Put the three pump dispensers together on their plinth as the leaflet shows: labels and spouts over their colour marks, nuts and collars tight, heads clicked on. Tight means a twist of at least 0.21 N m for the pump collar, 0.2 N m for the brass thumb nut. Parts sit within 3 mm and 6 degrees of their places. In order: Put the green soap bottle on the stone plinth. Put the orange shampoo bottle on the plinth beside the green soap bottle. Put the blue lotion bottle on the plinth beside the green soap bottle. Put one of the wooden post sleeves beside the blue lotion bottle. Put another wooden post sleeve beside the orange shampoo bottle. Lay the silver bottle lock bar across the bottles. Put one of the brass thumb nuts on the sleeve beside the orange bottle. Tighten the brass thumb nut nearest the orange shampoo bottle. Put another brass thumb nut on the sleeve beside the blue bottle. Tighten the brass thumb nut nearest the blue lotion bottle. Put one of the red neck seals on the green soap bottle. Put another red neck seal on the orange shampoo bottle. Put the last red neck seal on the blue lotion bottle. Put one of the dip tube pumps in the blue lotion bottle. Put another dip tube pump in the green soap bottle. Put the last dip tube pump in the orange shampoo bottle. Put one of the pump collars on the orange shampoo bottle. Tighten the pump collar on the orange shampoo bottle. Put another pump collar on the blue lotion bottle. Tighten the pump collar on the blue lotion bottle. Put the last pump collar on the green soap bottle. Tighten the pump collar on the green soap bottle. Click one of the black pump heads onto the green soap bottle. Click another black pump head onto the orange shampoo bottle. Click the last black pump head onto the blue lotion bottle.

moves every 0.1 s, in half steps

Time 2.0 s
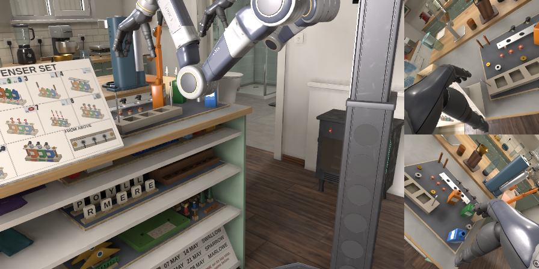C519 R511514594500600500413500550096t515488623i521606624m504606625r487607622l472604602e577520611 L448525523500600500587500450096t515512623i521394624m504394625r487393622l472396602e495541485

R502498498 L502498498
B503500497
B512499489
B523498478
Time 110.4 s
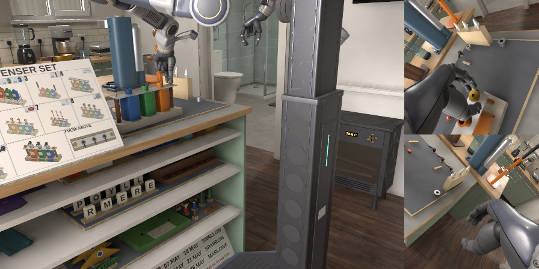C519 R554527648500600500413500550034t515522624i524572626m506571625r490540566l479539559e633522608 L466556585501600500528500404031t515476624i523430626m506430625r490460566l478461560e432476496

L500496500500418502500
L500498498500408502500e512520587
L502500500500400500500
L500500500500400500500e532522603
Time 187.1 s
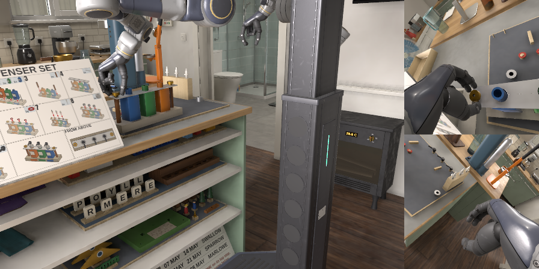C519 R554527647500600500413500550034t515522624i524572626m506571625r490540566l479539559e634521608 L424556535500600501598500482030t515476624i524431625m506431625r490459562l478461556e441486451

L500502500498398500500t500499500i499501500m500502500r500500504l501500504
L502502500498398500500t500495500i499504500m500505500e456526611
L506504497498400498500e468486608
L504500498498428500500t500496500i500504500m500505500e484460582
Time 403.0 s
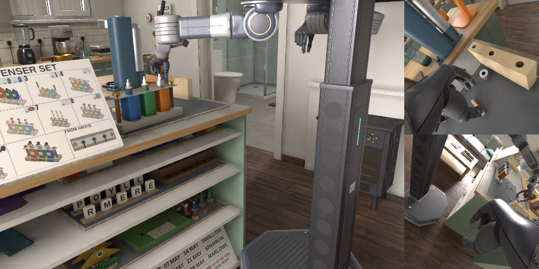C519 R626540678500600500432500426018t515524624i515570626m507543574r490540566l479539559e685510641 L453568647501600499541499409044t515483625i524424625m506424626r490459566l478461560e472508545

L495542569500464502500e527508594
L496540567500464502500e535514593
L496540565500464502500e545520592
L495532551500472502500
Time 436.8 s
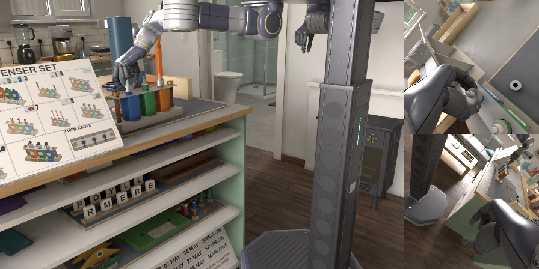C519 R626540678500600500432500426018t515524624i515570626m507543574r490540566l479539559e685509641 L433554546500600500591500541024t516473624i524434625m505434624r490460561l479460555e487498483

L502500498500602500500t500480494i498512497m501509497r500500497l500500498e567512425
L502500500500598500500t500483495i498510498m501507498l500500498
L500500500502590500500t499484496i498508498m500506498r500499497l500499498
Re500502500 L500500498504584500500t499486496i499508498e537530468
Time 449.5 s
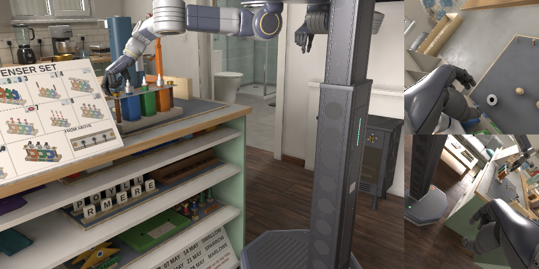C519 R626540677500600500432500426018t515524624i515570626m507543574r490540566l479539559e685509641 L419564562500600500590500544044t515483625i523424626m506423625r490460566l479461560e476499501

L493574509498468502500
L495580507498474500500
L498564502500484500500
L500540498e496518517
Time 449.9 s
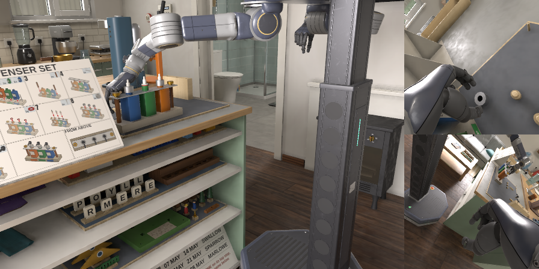C519 R626540678500600500432500426018t515524624i515570626m507543574r490540566l479539559e685509641 L418579563500600500581500558044t515483625i523424626m506423625r490460566l479461560e473508509

L502518498
hold
hold
hold
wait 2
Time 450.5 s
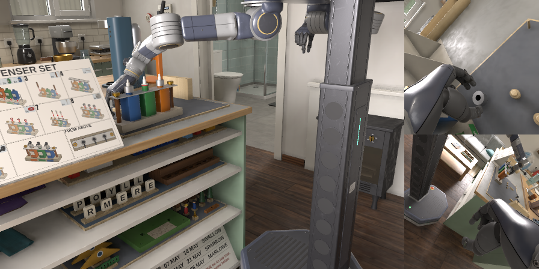C519 R626540677500600500432500426018t515524624i515570626m507543574r490540566l479539559e685509641 L418580563500600500581500558044t515483625i523424626m506423625r490460566l479461560e473509510

hold
L500498498
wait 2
L502506498t500498500i500501500m500501500
L504514498m500502500
L504520498
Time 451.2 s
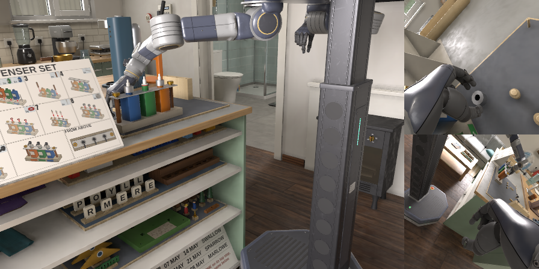C519 R626540677500600500432500426018t515524624i515570626m507543574r490540566l479539559e685509641 L418582563500600500582500558042t515482625i523425626m506424625r490460566l479461560e473510510

L502522498t500497500i500504500m500504500
L502520498t500496499i500503499m500501499
L502516498t500491498i500506499m500503499r500500498l500500498
L500508498t500498500i500502500m500501500r499500500l501500500
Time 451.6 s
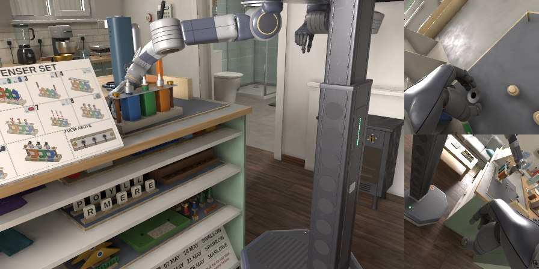C519 R626540677500600500432500426018t515524624i515570626m507543574r490540566l479539559e685509641 L418586563500600500582500558034t515477624i523429625m506427624r490460566l479461559e473512510

Lt500495500i500503500m500503500r500500499l500500499
Lt500504501i500498500m500500501r500500501l500500501
L502500498t500499501i500504500m500503501
Lt500502500i500505500m500504500
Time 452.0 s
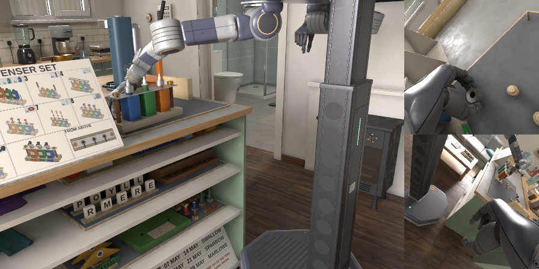C519 R626540677500600500432500426018t515524624i515570626m507543574r490540566l479539559e685509641 L418587563500600500582500558031t515476625i524431625m506429625r490460566l478461559e473513511

Li500505500m500505500
Li500500499m500505500
Li500499500m500505500
Lm500502500
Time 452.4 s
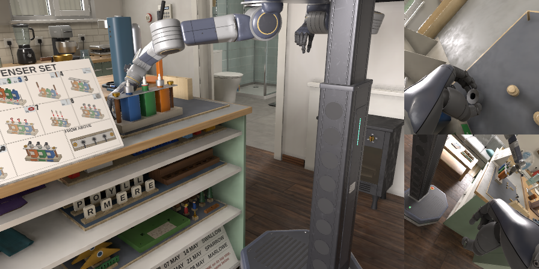C519 R626540677500600500432500426018t515524624i515570626m507543574r490540566l479539559e685509641 L418587563500600500582500558030t515478624i524432625m506435626r490460566l478461559e473513511

Lt500494499i500503500m500501499
Lt500488498i499506499m500503498r500500497l501500498
Lt501484496i499508498m500506497
Lt501486497l501500497
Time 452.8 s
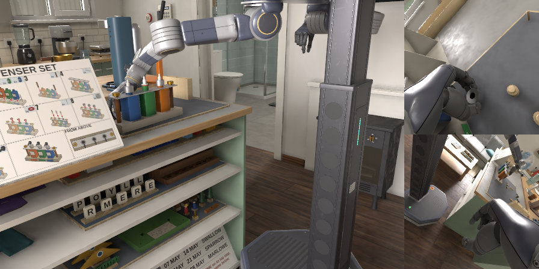C519 R626540677500600500432500426018t515524624i515570626m507543574r490540566l479539559e685509641 L418587563500600500582500558026t515475624i523434625m506434625r490460563l479461558e473513511

Lt501491498i500505499m500506498r500500497l501500497
hold
Lr500500497l500500498
L500496498r500500497l500500498
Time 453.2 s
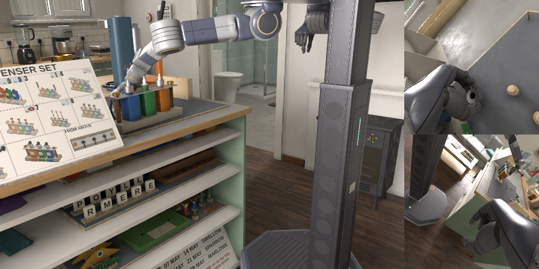C519 R626540677500600500432500426018t515524624i515570626m507543574r490540566l479539559e685509641 L418587563500600500582500558027t515476624i524435625m506434625r491460560l479461555e473513511

L500484498
L502466498r500499497l500499498
L504444500500502502500e501466490
L508424499500506500500e501454486
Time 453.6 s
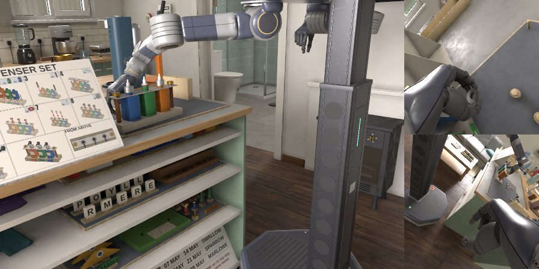C519 R626540677500600500432500426018t515524624i515570626m507543574r490540566l479539559e685509641 L418578563499600500582501557027t515476624i524435625m506434625r491459557l479460552e473509509

L520410496500514500500r499499499l500499499e509446471
L534406495500522500500e516446458
L544408494500530500500e523446450
L546412494502534500500t501488498i499505499r500499499l500499499e529450445
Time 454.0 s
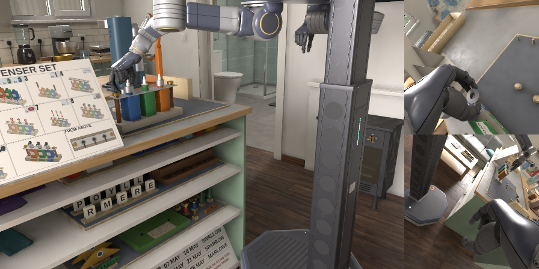C519 R626540677500600500432500426018t515524624i515570626m507543574r490540566l479539559e685509641 L425560563499600500590501544027t515476624i524435625m506434625r490458557l478459552e477497501

L547420491502536500500t501487497i499506498m500507498e531458451
L548426493500536500500t501486497r500499499e533466451
L548436493500536498500i499507498e530494453
L548444493500536498500e528506455
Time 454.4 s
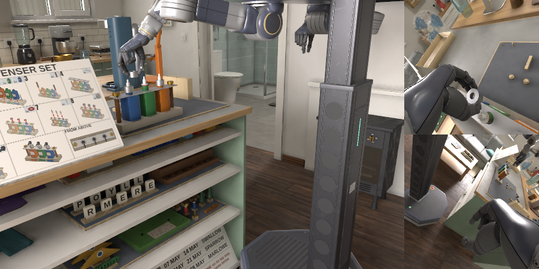C519 R626540677500600500432500426018t515524624i515570626m507543574r490540566l479539559e685509641 L435544561499600501598501518026t515476624i524435625m506434625r490457556l478458551e484491489

L547458491500534500500
L544474494500532500500
L532508495502524500500
L520540496502514500500t500491498i499504499m500505498
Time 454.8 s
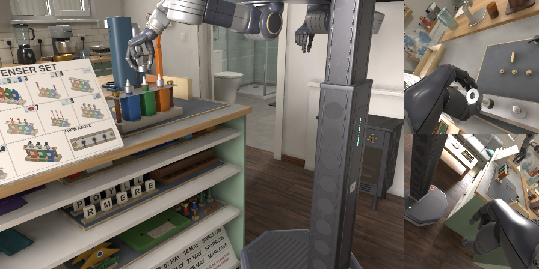C519 R627540677500600500432500426018t515524624i515570626m507543574r490540566l479539559e685509642 L444541560498600501600502494026t515476624i524435625m506434625r490457556l478458551e490492481

L510548497500506500500
L502536498500502500500
L500518500t501490498e498504502
L502506498
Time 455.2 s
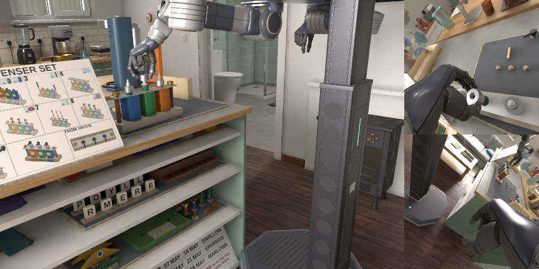C519 R626540677500600500432500426018t515524624i515570626m507543574r490540566l479539559e685509642 L445547560499600501600501492027t515476624i524435625m507434625r490457556l478458551e490497480

hold
hold
hold
L500502496500500498500
L500508496
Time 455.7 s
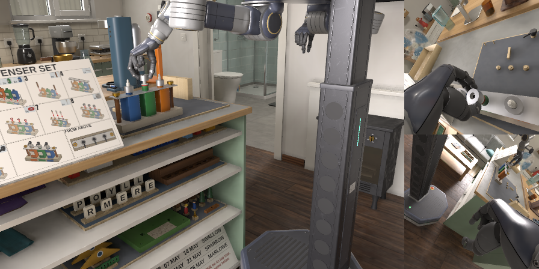C519 R626540677500600500432500426018t515524624i515570626m507543574r490540566l479539559e685509642 L445547560499600501600501492027t515476624i524435625m507434625r490457556l478458551e490496480

L502514498500498500500
L502512498500490502500
L502508498500480500500
L500504498500470500500
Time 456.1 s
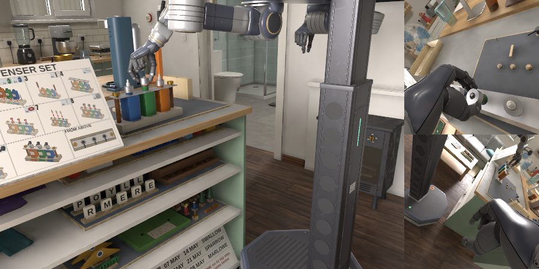C519 R626540677500600500432500426018t515524624i515570626m507543574r490540566l479539559e685509642 L445550560499600501600501500027t515476624i524435625m507434625r490457556l478458551e488498481

L500502500500466500500e475492535
L502502500500464500500
L502502498500464500500
L502502498498464500500
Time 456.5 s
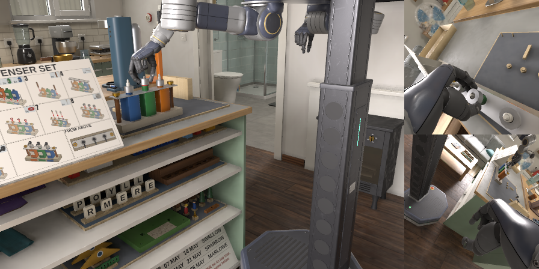C519 R626540678500600500432500426018t515524624i515570626m507543574r490540566l479539559e685509642 L445551560499600501596501526027t515476624i524435625m507434625r490457556l478458551e483497488

L502502498498464500500e477496536
L502502498500464500500
L502502498500464500500e481500536
L502504498500464500500e484488538
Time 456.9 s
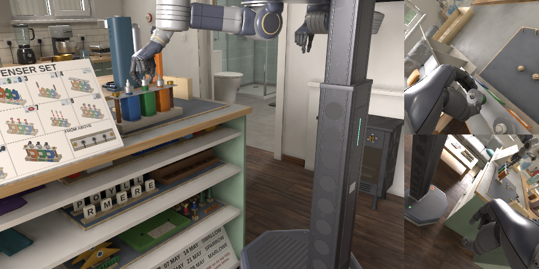C519 R626540677500600500432500426018t515524624i515570626m507543574r490540566l479539559e685509641 L445552560499600500586501552027t515476624i524435625m507434625r490457556l478458551e479497496

L500502498500464500500e488472537
L500502498500464500500e490470537
L502502498500466500500
L502502498500470500500
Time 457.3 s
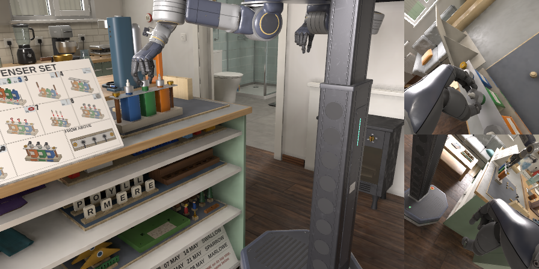C519 R626540678500600500432500426018t515524624i515570626m507543574r490540566l479539559e685509641 L445552560499600500569501573027t515476624i524435625m507434625r490457556l478458551e477492503

L502500498500478500500
L502500498500488500500
hold
Lt503488498i499505499m499507498
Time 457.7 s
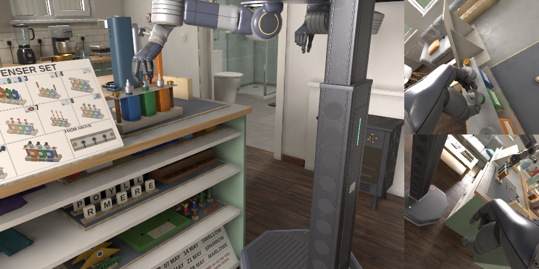C519 R626540677500600500432500426018t515524624i515570626m507543574r490540566l479539559e685509641 L445553560499600500561501580027t514476624i524435625m507434625r490457556l478458551e475493506

Lt504487497m499508497
Lt504486497i499506499
hold
L500500496
hold
hold
L502502498
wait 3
L500502498500542500500t504485496i499506498e513488471
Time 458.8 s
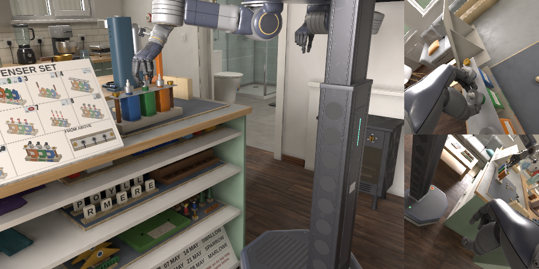C519 R626540677500600500432500426018t515524624i515570626m507543574r490540566l479539559e685509641 L445553560499600500561501579026t514476624i524435625m506434625r490457556l478458551e475494505

L500502498500584498500
L502502496500600498500e544486415
L500502498502604500500
L500502500502604500500t499485497i499508498e563510404
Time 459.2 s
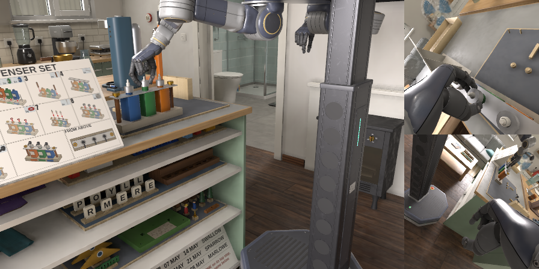C519 R627540677500600500432500426018t515524624i515570626m507543574r490540566l479539559e685509641 L445553560500600500597500523026t518475624i524434625m506435625r490457556l478458551e484491489

L502502500502602500500e564516417
L502502500500594500500e558510434
L502502500502586500500e550480457
L504502500502580500500e540472472
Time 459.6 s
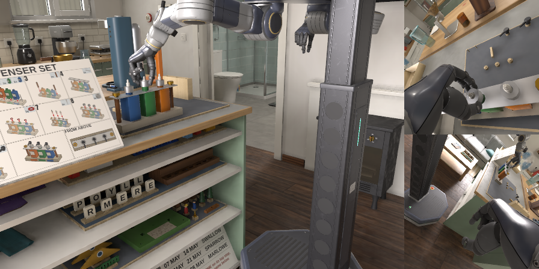C519 R626540677500600500432500426018t515524624i515570626m507543574r490540566l479539559e684509642 L445553560500600500589500455026t517475624i524435625m506435625r490457556l478458551e496491475

L502502498502574502500e524508478
L502502498502572500500t499485496i499507498
L502502498502574500500
L502502498502578500500e486570503
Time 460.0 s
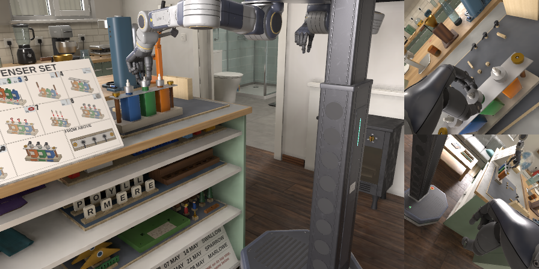C519 R626540677500600500432500426018t515524624i515570626m507543574r490540566l479539559e685509642 L445553560500600500553500415026t516475624i524435625m506435625r490457556l478458551e498498471

L502502500502584500500
L504502500500592500500e461554534
L504502498500600498500
L504502498502604498500e440516568
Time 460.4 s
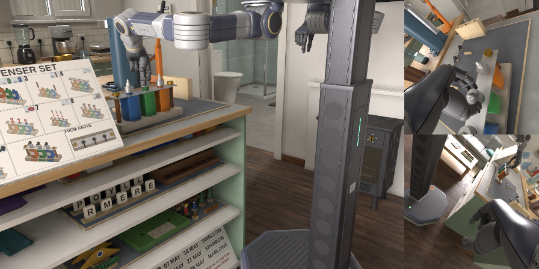C519 R626540677500600500432500426018t515524624i515570626m507543574r490540566l479539559e685509642 L445553560501600500488500401026t516475624i524435625m506435625r490457556l478458551e490509479

L504502498502602498500t498485496
L504502498500602500500
L502502498500604500500e447490594
L502502498498604500500e453472595
